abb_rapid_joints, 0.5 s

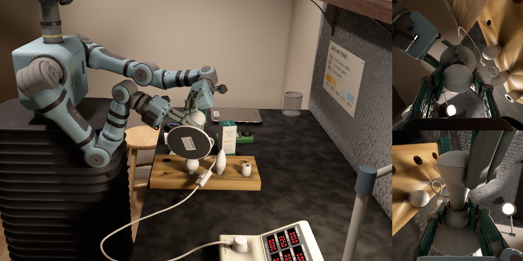R joints 24 -10 138 -24 -97 99, 479 -255 177, 84 -28 -46, 37 -31 87, 45. L joints 71 -20 28 65 -86 169, 497 -180 199, -18 -94 -30, 43 21 -88, 60. Torso joints 211. Camera 495 -1289 646, 0 91 -40, 100 1 2
T_ROB_R: MoveAbsJ [23.8,-9.7,137.9,-24.1,-97.3,98.9], vmax, fine, tool0;
T_ROB_R: g_MoveTo 44.8;
T_ROB_L: MoveAbsJ [70.7,-19.9,28.2,64.8,-86.5,169.2], vmax, fine, tool0;
T_ROB_L: g_MoveTo 60.3;
Set_torso [211.4];

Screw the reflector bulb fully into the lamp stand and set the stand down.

T_ROB_R: MoveAbsJ [23.7,-10.0,138.1,-24.4,-97.2,98.5], vmax, fine, tool0;
T_ROB_R: g_MoveTo 30.1;
T_ROB_L: MoveAbsJ [71.0,-20.3,27.4,64.7,-85.8,168.9], vmax, fine, tool0;
T_ROB_L: g_MoveTo 56.0;
